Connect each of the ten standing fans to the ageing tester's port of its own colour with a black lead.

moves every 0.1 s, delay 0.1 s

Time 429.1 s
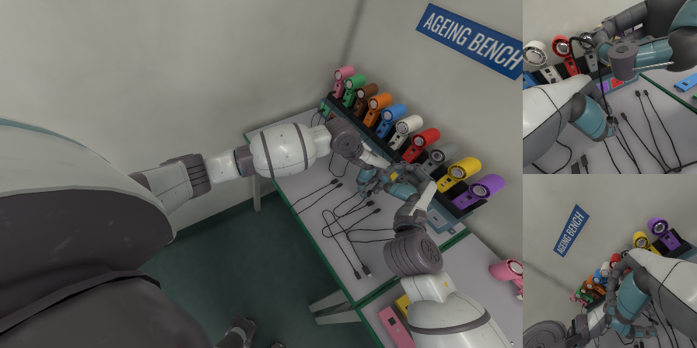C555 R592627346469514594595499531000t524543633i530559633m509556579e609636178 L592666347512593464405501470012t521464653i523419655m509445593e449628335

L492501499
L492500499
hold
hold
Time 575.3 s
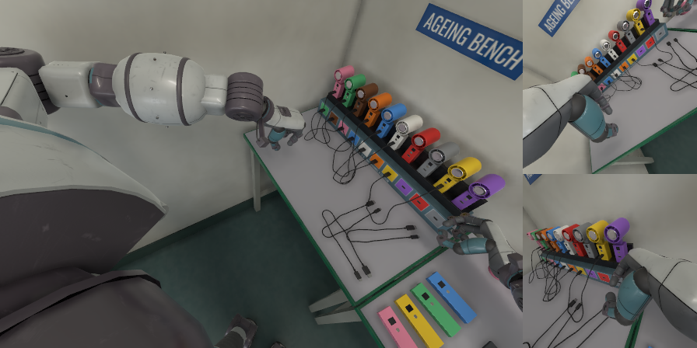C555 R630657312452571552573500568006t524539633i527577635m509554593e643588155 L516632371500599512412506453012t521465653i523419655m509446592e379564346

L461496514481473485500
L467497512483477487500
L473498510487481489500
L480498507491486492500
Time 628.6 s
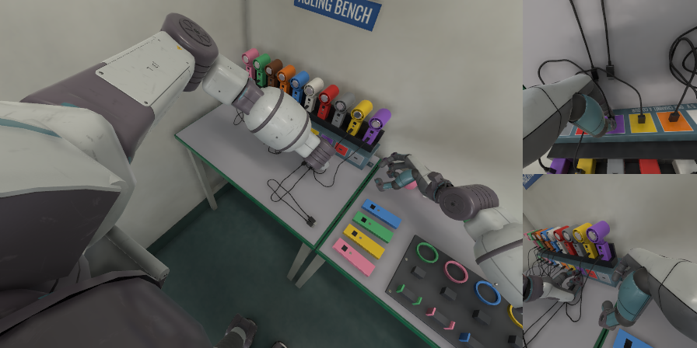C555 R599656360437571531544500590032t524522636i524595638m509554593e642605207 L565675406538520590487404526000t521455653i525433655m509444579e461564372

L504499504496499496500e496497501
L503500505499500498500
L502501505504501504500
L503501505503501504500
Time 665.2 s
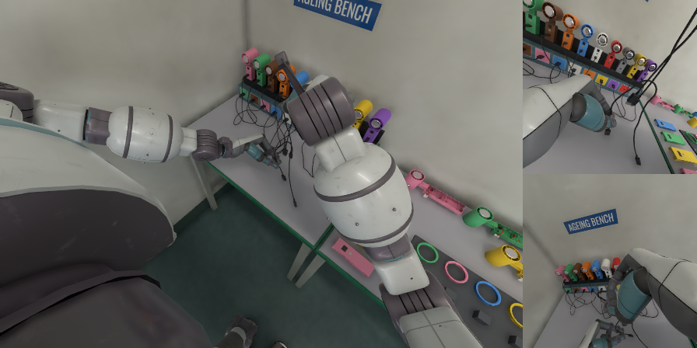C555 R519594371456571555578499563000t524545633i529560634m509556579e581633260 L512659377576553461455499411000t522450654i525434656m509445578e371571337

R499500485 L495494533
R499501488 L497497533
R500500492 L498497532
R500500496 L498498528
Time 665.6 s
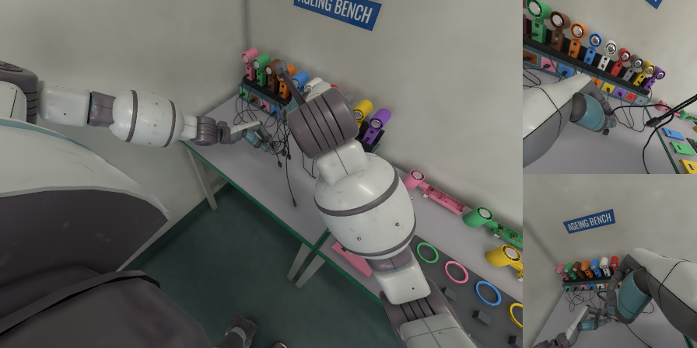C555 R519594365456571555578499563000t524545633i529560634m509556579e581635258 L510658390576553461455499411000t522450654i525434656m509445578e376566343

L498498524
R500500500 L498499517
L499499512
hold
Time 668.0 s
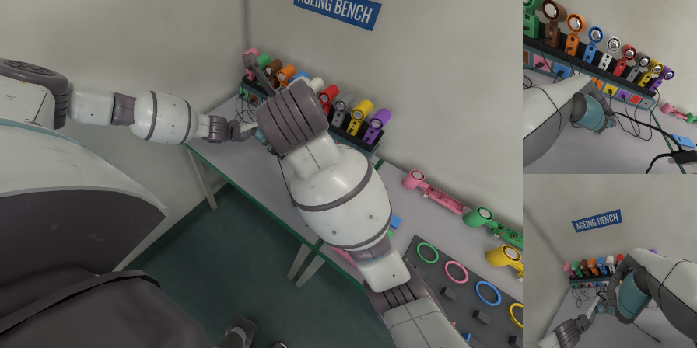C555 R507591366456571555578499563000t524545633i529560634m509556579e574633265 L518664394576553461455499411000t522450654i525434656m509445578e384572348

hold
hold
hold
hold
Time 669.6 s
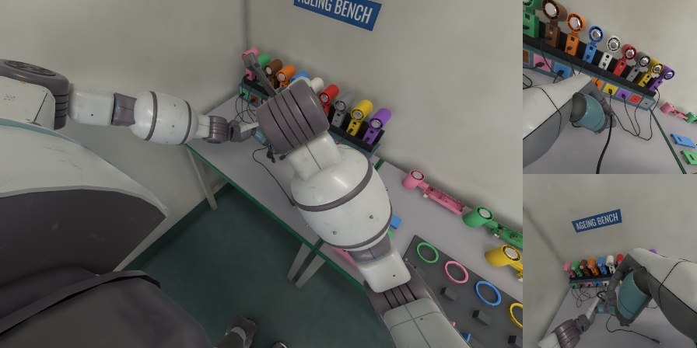C555 R507591366456571555578499563000t524545633i529560634m509556579e574633264 L518664394575553461455499411000t522450654i525434656m509445578e384572347

hold
hold
hold
hold
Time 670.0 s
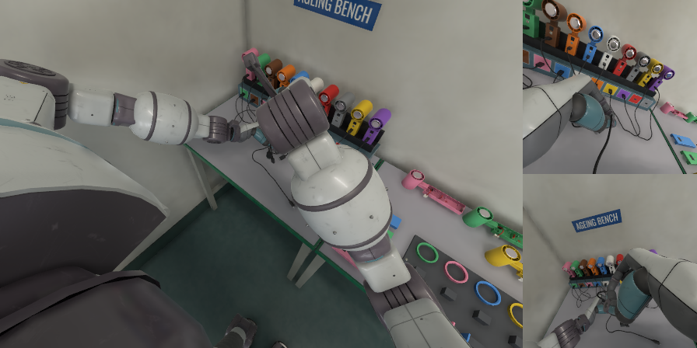C555 R507591366456571555578499563000t524545633i529560634m509556579e574633264 L518664394575553461455499411000t522450654i525434656m509445578e384572347

hold
hold
hold
hold
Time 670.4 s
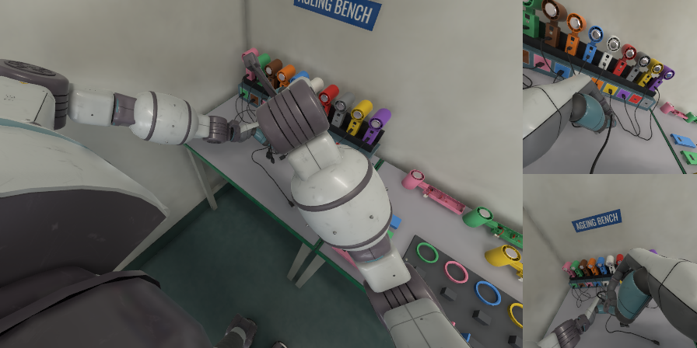C555 R507591366456571555578499563000t524545633i529560634m509556579e574633264 L518664394575553461455499411000t522450654i525434656m509445578e384572347

hold
hold
hold
hold
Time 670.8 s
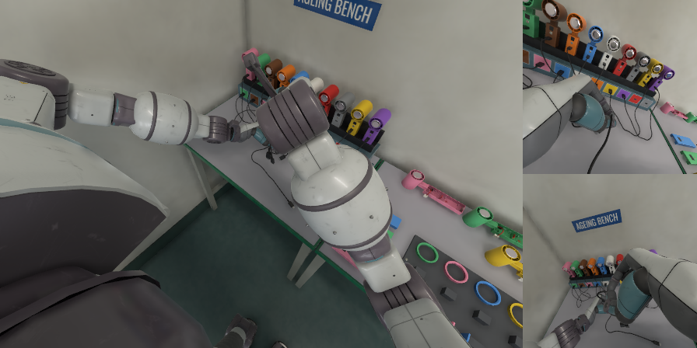C555 R507591366456571555578499563000t524545633i529560634m509556579e574633264 L518664394575553461455499411000t522450654i525434656m509445578e384572347

hold
hold
R506501499 L503500494t501481494i503517494
R513502498 L506500487t501479493i503520493
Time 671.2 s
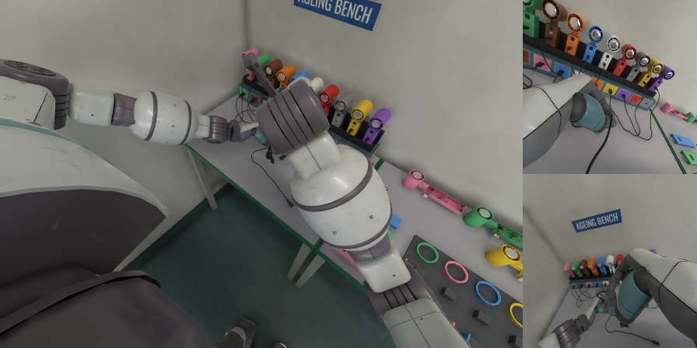C556 R508591366456571555578499563000t524545633i529560634m509556579e574633264 L518664394576553461455499411000t522450654i525434656m509445578e384572347

R520503496 L509500478
R524503495 L511500473
R529504495e521502484 L513502468
R532505495e526500483 L512505466
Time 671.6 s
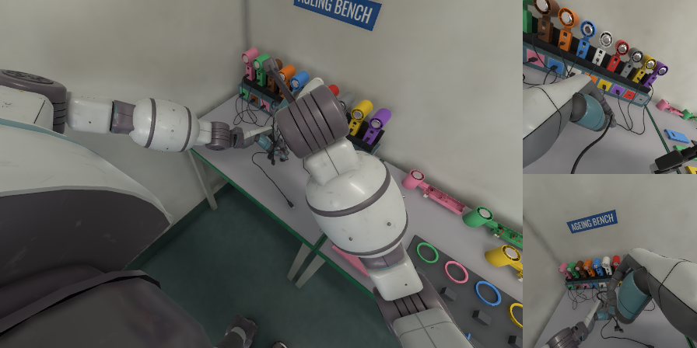C555 R517593364456571555578499563000t524545633i529560634m509556579e580635259 L522664384575553461455499411000t522450655i525434655m509445578e381577343

R533504495e540491484 L507513468
R531504494e549483486 L500520475
R527503495e542484487 L495523486
R522504496e525493487 L493523495
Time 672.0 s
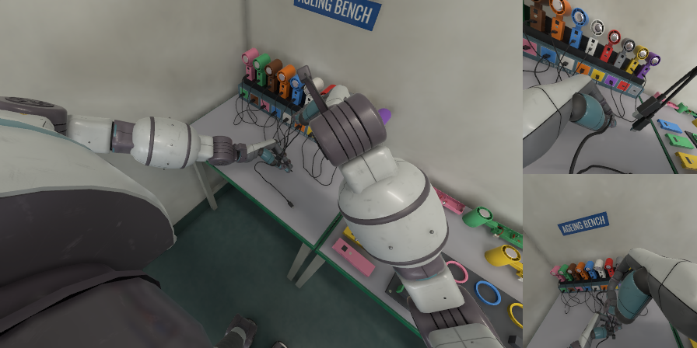C555 R530594362456571556578499563000t524545633i529560634m509556579e597630253 L523671373575553461455499411000t522450655i525434655m509445578e378586337

R515503498e512499490 L493517500
R510501499e506500493 L494511502
Re503500496 L497505501t501487495i502512496m500500503
L499502501t500502498i500497499m500500507
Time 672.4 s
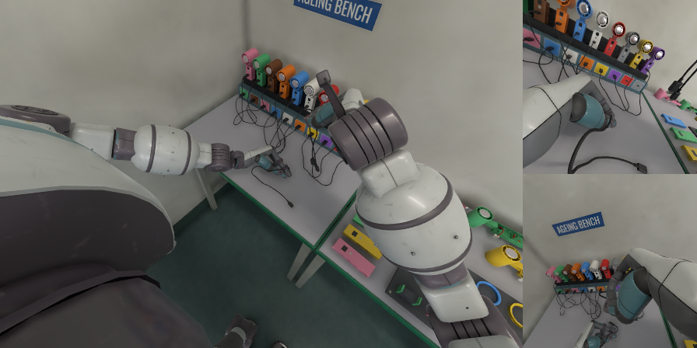C556 R535595361456571555578499563000t524545633i529560634m509556579e601630249 L521676373576553461455499411000t522450654i525434656m509445579e379588336

Lt499513499i498485500m500501513
R500501500 Lt499515499i498485499m500502510
Lt500513499i499488499m500500507
Lt500505500i499497500
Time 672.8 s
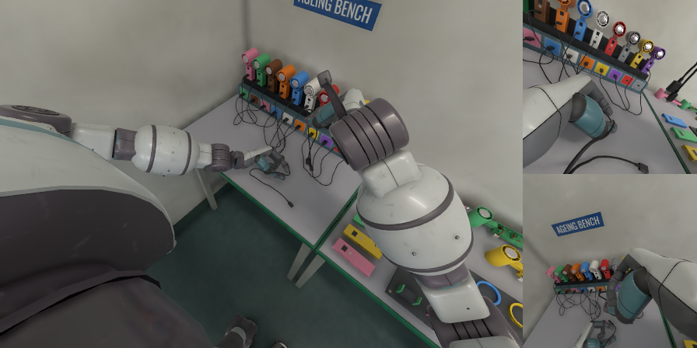C555 R535595361456571555578499563000t524545633i529560634m509556579e601630249 L521676373576553461455499411011t521464653i523419654m509446592e379588336

Lt500500501
L499499500i500501500
L496496502501500501500t500499500i500501500
L492492505502501502500
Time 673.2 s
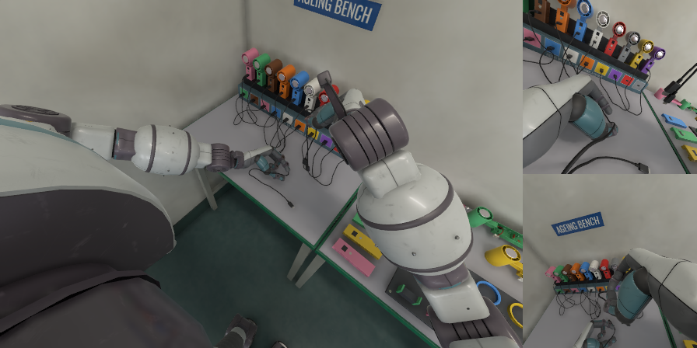C555 R535595361456571555578499563000t524545633i529560634m509556579e601630249 L520676374575553461455499411012t521465654i523419655m509445593e379588336

L490485509504502506500
L491481511506504509500
R501502500 L494481510508504511500
R502506501 L498485507508504511500
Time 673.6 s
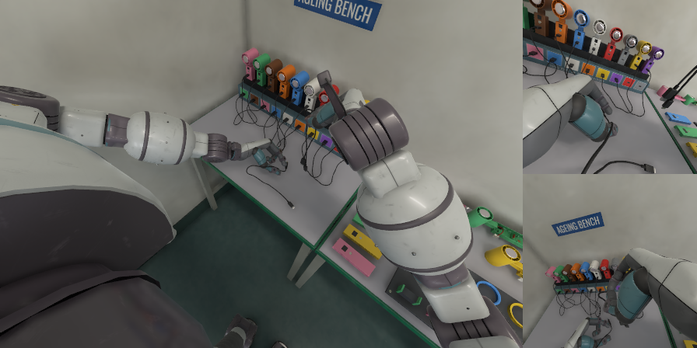C555 R535595361456571555578499563000t524545633i529560634m509556579e601630249 L517669378568564463451501413012t521465653i523419655m509445593e377576341

R501508501 L500488505507504511500
R501507501 L501488505507504510500
R501509502 L501488506508504511500
R502516502 L503487505509505513500
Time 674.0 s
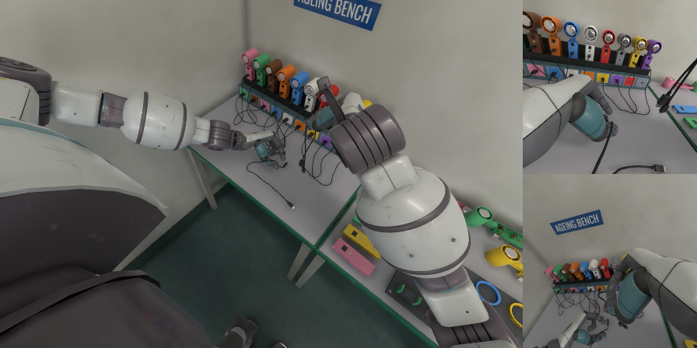C555 R535599362456571555578499563000t524545633i529560634m509556579e601631247 L516665380555577467447503416012t521465653i523419655m509445593e379565346

R502520502e502505488 L506485506510506515500e511477514
R504525503e503506485 L507486504510506515500e510483512
R505530504e502507482 L506488502509505514500
R504531505e500508481 L505489503508504512500
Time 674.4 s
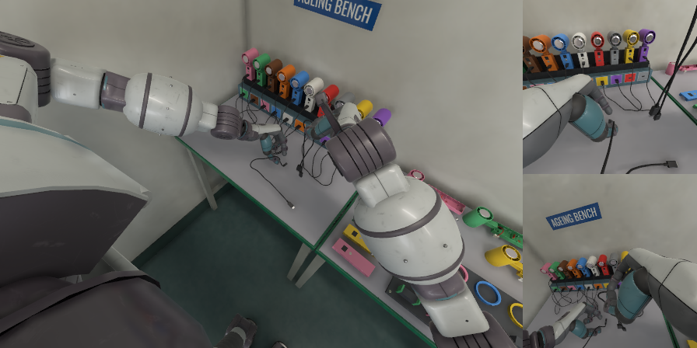C555 R536609363456571555578499563000t524545633i529560634m509556579e601634241 L517660382537590475440503420012t521465653i523419655m509445593e383558351

R503527504e499506484 L504492503506503509500
R503521503e500505488 L503496501503503505500
R502515502e500504492
R501508501 L500500500500500501500
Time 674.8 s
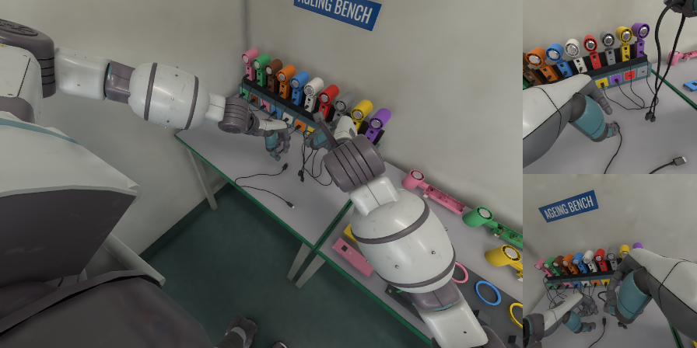C555 R538618365456571555578499563000t524545633i529560634m509556579e601636236 L518658383528594479437502423012t521465653i523419655m509445593e386556353

hold
L500500500
hold
hold
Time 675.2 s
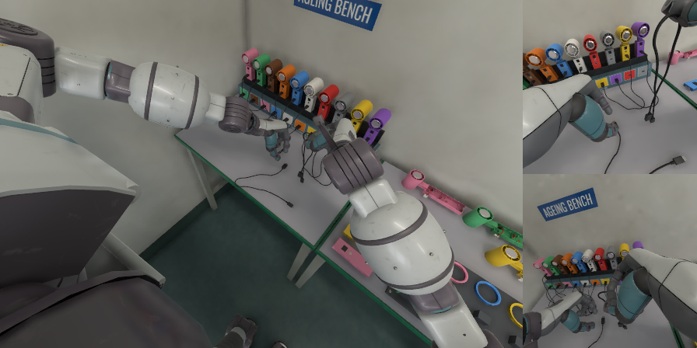C555 R538619365456571555578499563000t524545633i529560634m509556579e601636235 L518658383528594479437501422012t521465653i523419655m509445593e386556353

hold
R501499501500491500500
R502498502500480500500
R504496501500471500500e547469492
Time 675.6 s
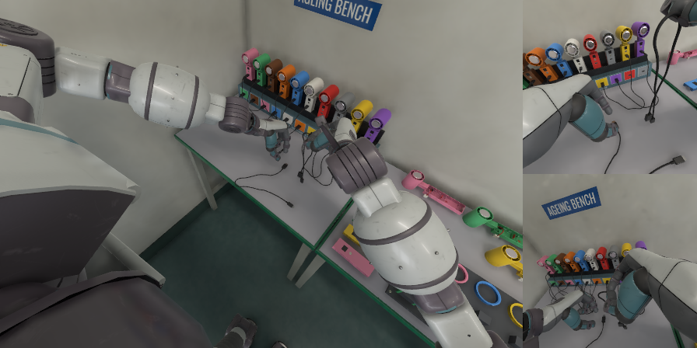C555 R538618365452571552573499569000t524545633i529560634m509556579e603635235 L519658383528594479437501422012t521465653i523419655m509445593e386556353

R504496499499467501500e552461494
R504494498499465501500
R503494498500465501500
R503495500500467501500
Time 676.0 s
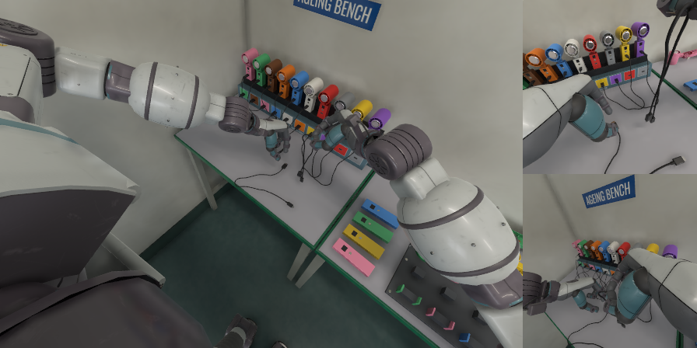C555 R537617363433572521529500596000t524545633i529560634m509556579e625617234 L518658383528594479437501422012t521465653i523419655m509445593e386556353

R504497502500470501500
R506499504500481501500
R506501506500494501500
R503503504500508501500
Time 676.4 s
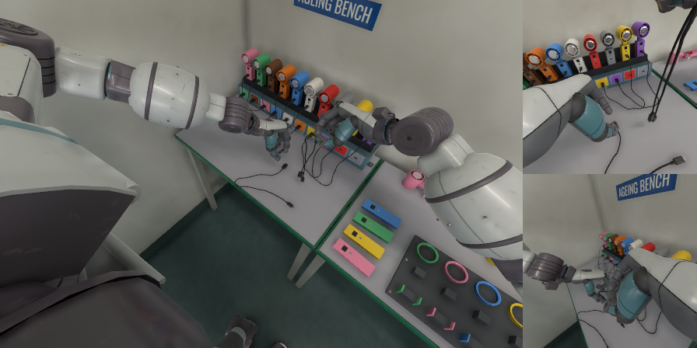C556 R539617363430571502503500600000t524545633i529560634m509556579e631608238 L518659383528594479437501422012t521465653i523419655m509445593e386556353

R498502501500518501500
R495501499500524500500
R494500499500524500500
R497499500501516500500t502510496
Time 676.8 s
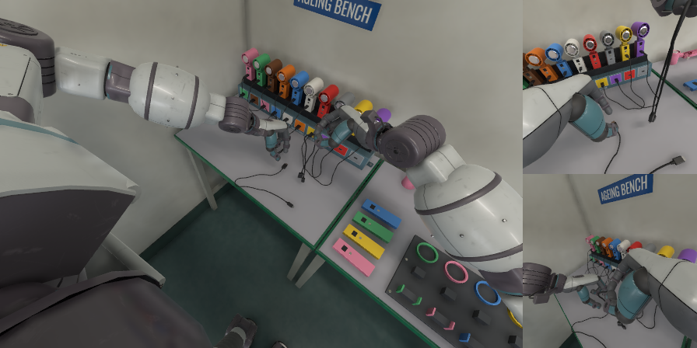C555 R538617365433571521530500595000t524545633i529560634m509556579e626616235 L518658383528594479437501422012t521465653i523419655m509445593e386556354

hold
hold
hold
hold
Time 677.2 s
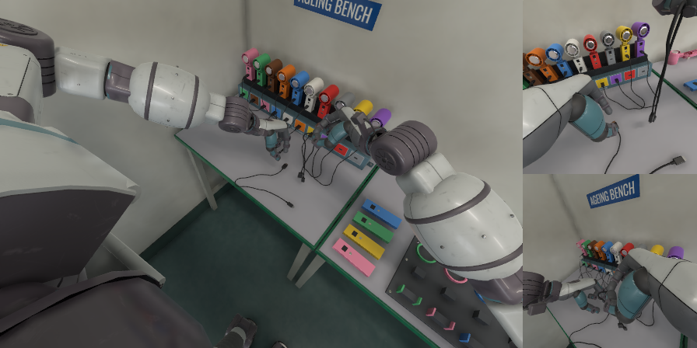C556 R538617365434571526536499593000t524545633i528561634m509556579e624618234 L518658383528594479437501422012t521465653i523419655m509445593e386556353

hold
R499507497
R498514494
R498519492
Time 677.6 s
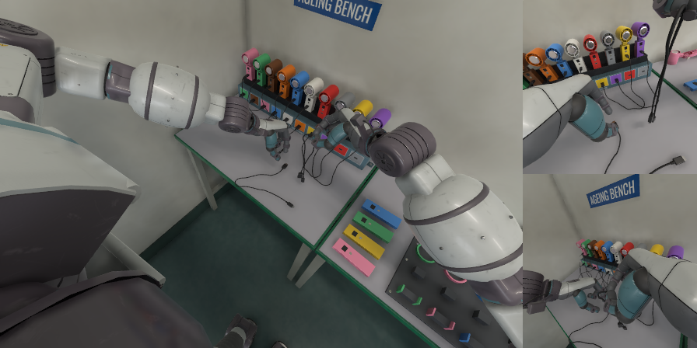C555 R538619364434571526536499593000t524545633i528561634m509556579e624618234 L518658383528594479437501422012t521465653i523419655m509445593e386556353

R498518492e499505489
R499516495
R500512499
R502507507
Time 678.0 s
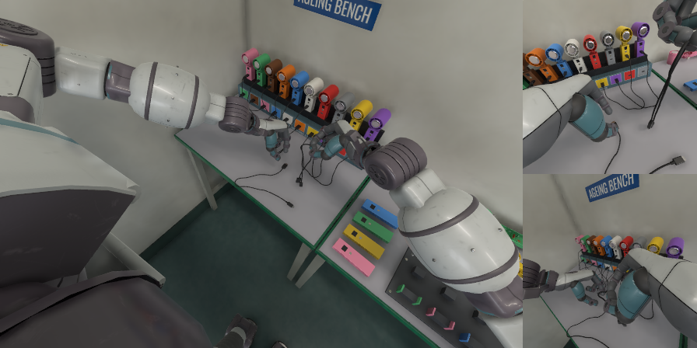C555 R537626362434571526536499593000t524545633i528561634m509556579e623621229 L518658383528594479437501422012t521465653i523419655m509445593e386556354

R503502515
R505500521
R506499524
R506499522
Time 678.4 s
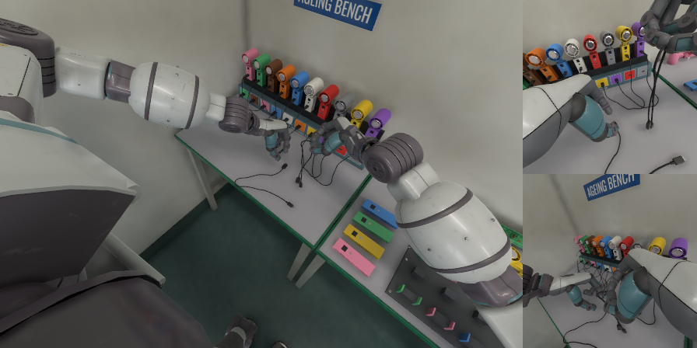C555 R539627369434571526536500593000t524545633i528561634m509556579e622620234 L518658383528594479437501422012t521465653i523419655m509445593e386556353

R504497519
R503496512
R502494505500502500500
R500488497500507500500
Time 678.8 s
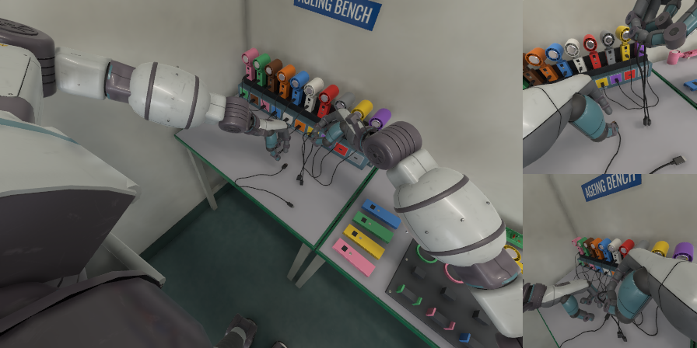C556 R540625375434571526536500593000t524545633i528561634m509556579e621619238 L518658383528594479437501422012t521465653i523419655m509445593e386556353

R498482491500513500500e492509498
R497480487500517499500
R497481486500517499500
R498485490500513500500
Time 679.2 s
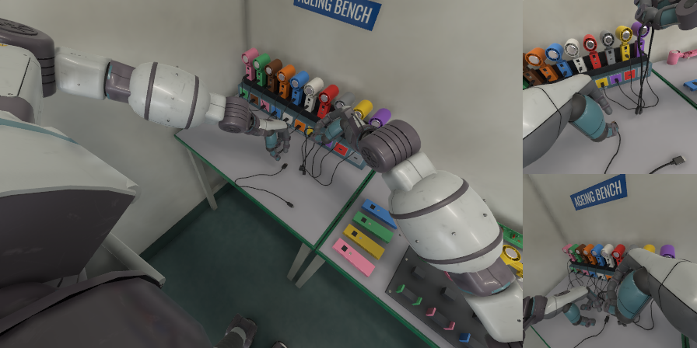C555 R540618371441571539554500584000t524545633i528561634m509556579e616624238 L518658383528594479437501422012t521465653i523419655m509445593e386556353

R500491494500508500500
hold
R500500499
hold
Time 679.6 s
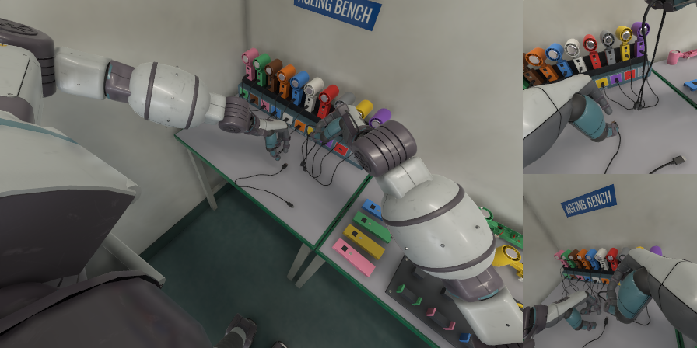C555 R540615370444571543560500580000t524545633i528561634m509556579e614626237 L518658383528594479437501422012t521465653i523419655m509445593e386556353

hold
hold
hold
hold
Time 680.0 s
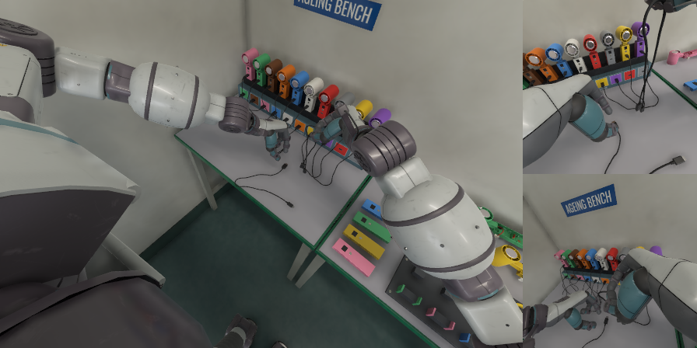C555 R540615370444571543560500580000t524545633i528561634m509556579e614626238 L518658383528594479437501422012t521465653i523419655m509445593e386556353

hold
hold
hold
hold
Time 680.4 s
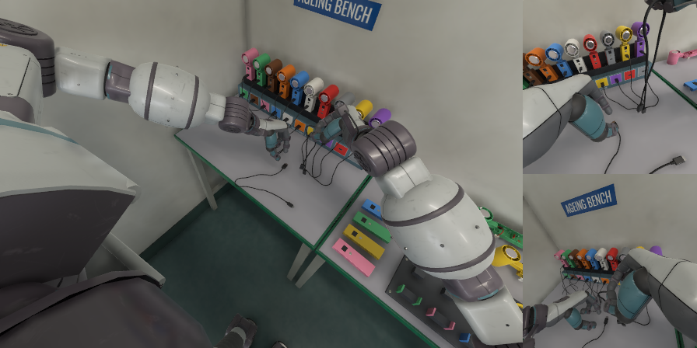C555 R540616370444571543560500580000t524545633i528561634m509556579e614626238 L518658383528594479437501422012t521465653i523419655m509445593e386556353

hold
hold
hold
hold
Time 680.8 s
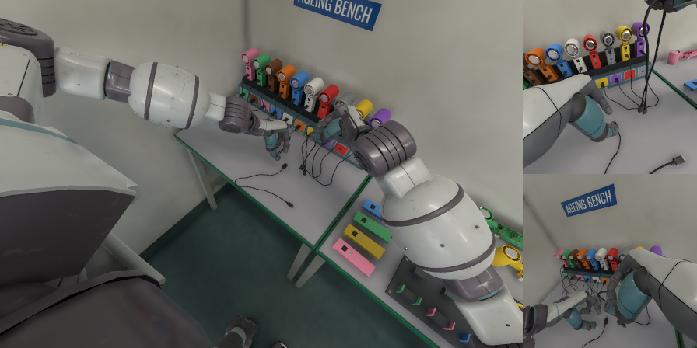C555 R540616370444571543560500580000t524545633i528561634m509556579e614626238 L518658383528594479437501422012t521465653i523419655m509445593e386556353

hold
hold
hold
hold
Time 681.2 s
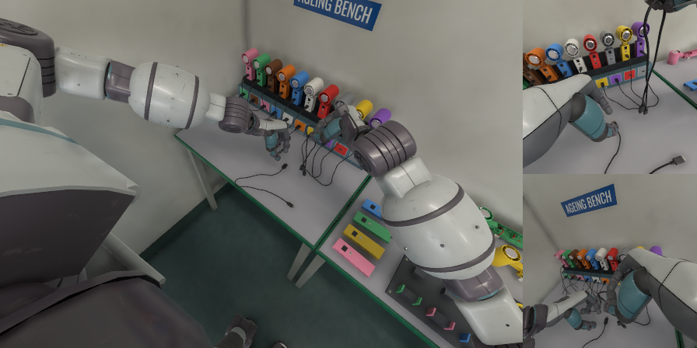C555 R540616370444571543560500580000t524545633i528561634m509556579e614626238 L518658383528594479437501422012t521465653i523419655m509445593e386556353

hold
R499498500498499497500
R498496500496498492500
R497493501493496488500
R496493501491495485500
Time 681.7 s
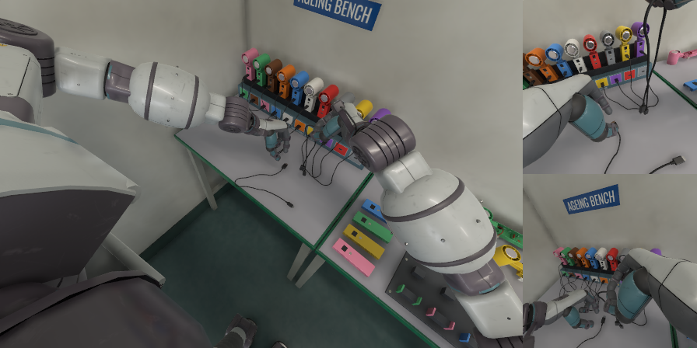C555 R539615369449578538558498582000t524545633i528561634m509556579e616622243 L518658383528594479437501422012t521465653i523419655m509445593e386556354

R495491501489493482500e508468539
R494491500488493480500e506464542
R494490500488493479500e503462544
R493490500488493479500 L500500500
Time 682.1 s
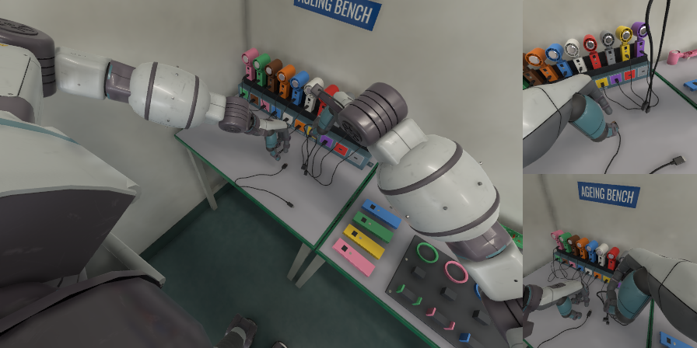C555 R538612369470593521549496587000t524545633i528561634m509556579e618609259 L518658383528594479437501422012t521465653i523419655m509445593e386556353

R493491500488492480500
R493491500489493481500
R495493500490494483500
R496494500492495486500e493474526
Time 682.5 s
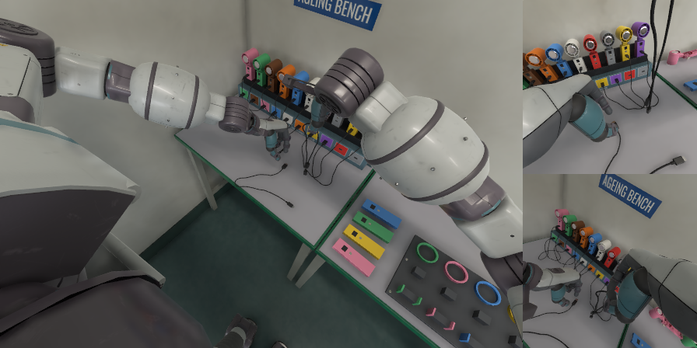C556 R537609368494600505540498592000t524545633i528561634m509556579e615596274 L518658383528594479437501422012t521465653i523419655m509445593e386556353

R497496500494496490500e497476519
R498497500496498494500e501479513
R499499500498499497500
hold
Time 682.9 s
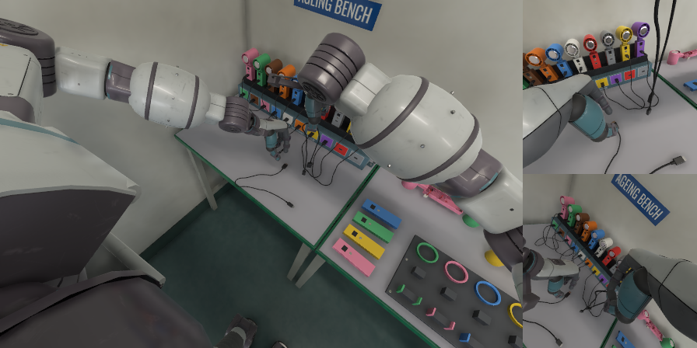C555 R536608368505600499536499593000t524545633i528561634m509556579e614588280 L518658383528594479437501422012t521465653i523419655m509445593e386556353

hold
hold
hold
hold
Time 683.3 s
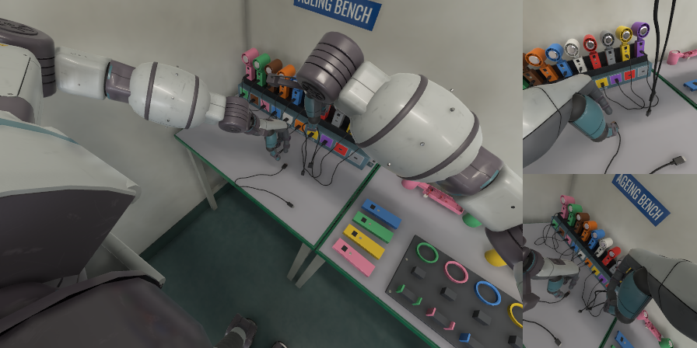C555 R536608368505600499536499593000t524545633i528561634m509556579e614588280 L518658383528594479437501422012t521465653i523419655m509445593e386556353

hold
hold
hold
hold
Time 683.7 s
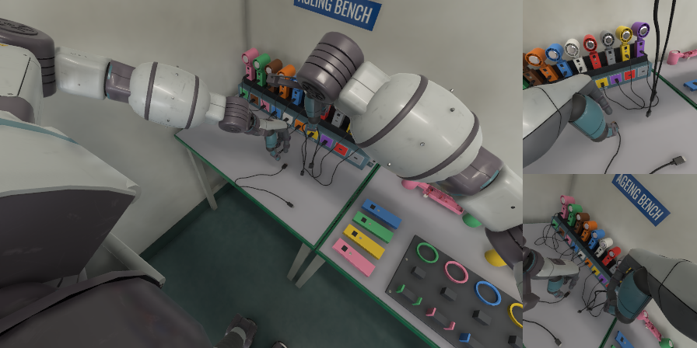C555 R536608368505600499536499593000t524545633i528561634m509556579e614588280 L518658383528594479437501422012t521465653i523419655m509445593e386556353

hold
hold
Le497506497
Le495511495
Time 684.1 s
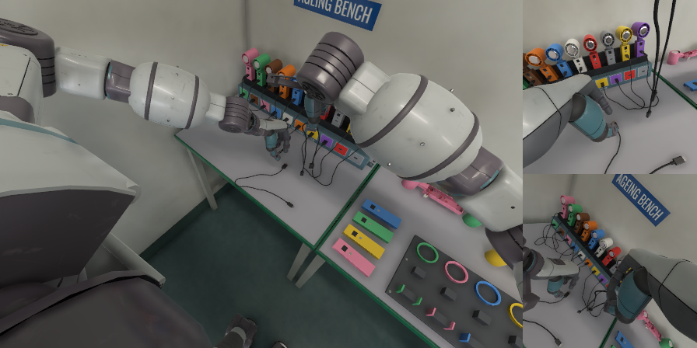C555 R536608368505600499536499593000t524545633i528561634m509556579e614588280 L519658383528594479437501422012t521465653i523419655m509445593e386556353

Le495512494
Le495512494
Le495512494
Le496513494
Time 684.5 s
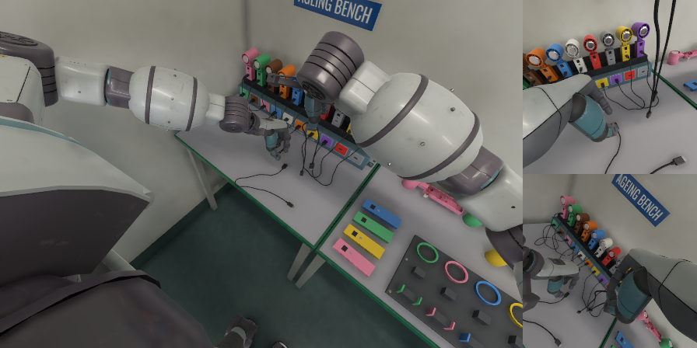C555 R536608368505600499536499593000t524545633i528561634m509556579e615588280 L519658383528594479437501422012t521465653i523419655m509445593e384560351

Le496512494
Le496511494
Le497512494
Le496513494
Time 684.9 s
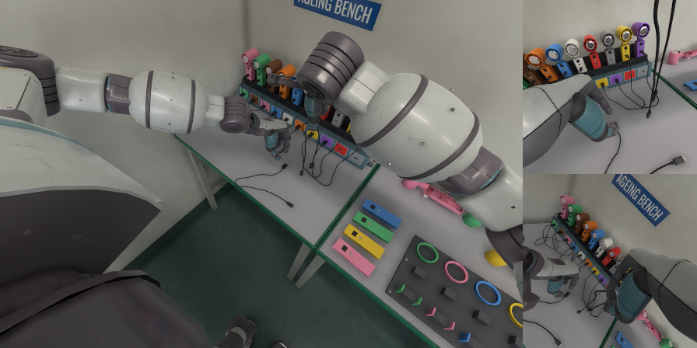C555 R536608368505600499536499593000t524545633i528561634m509556579e614588280 L518659383527594479437501422012t521465653i523419655m509445593e382566348

Le496512493
hold
hold
hold
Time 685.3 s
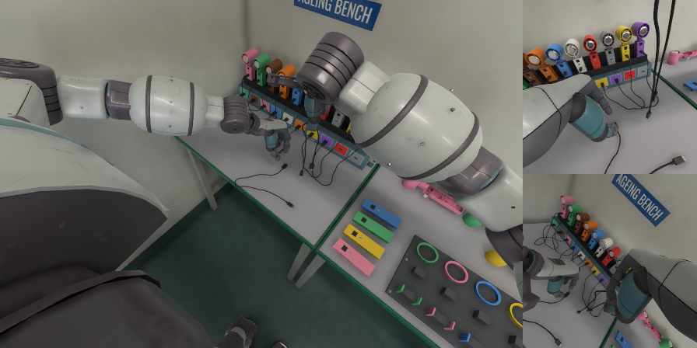C555 R536608368505600499536499593000t524545633i528561634m509556579e615588280 L519658384528594479437502422012t521465653i523419655m509445593e382569347

hold
hold
hold
hold
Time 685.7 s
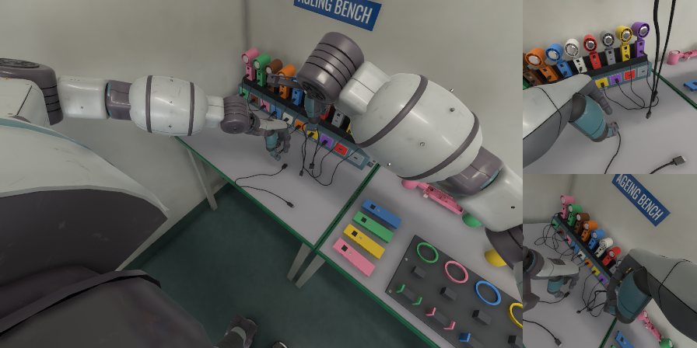C555 R536608368505600499536499593000t524545633i528561634m509556579e614588280 L519658383528594479437501422012t521465653i523419655m509445593e382569347

L503500495500496500500
L505499489500491499500
L509498483501485499500
L511498479501481499500
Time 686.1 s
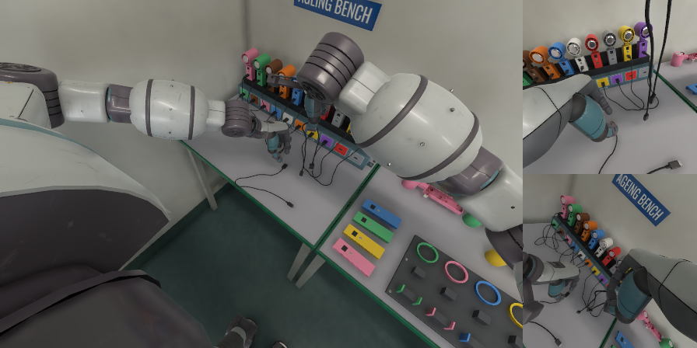C556 R536608368505600499536499593000t524545633i528561634m509556579e614588279 L520658380530594483446502416012t521465653i523419655m509445593e381573345

L515498475501478499500
L518499473500476498500
L523503475501477498500
L526508478501481499500
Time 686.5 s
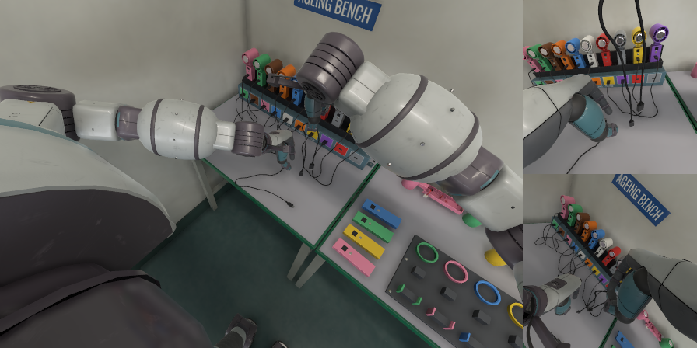C555 R536608368505600499536499593000t524545633i528561634m509556579e615588280 L528658371537593494476503403012t521465653i523419655m509445593e387586344

L525513485501489500500
L521515491
L515515495
L509512496
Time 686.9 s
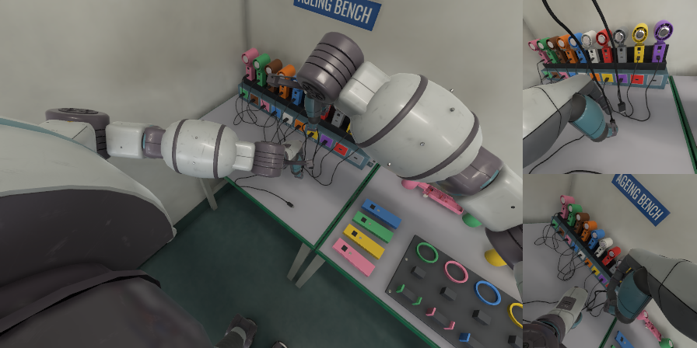C555 R536608368505600499536499593000t524545633i528561634m509556579e614588280 L536663366537593498485504401012t521465653i523420655m509445593e397597344

L503506495
L499502493
L497500492
L497500493
